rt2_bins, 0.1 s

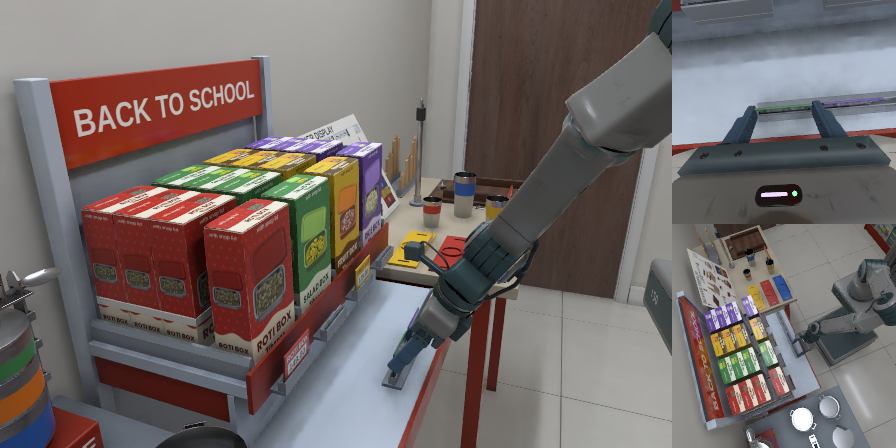R 549 95 6, 54 -7 -84, -12 -99 1, 74. Base. Camera 451 785 478, 27 -90 -35, -96 -28 -2

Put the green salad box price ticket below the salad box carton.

0 128 128 128 128 128 128 102 128 128 128
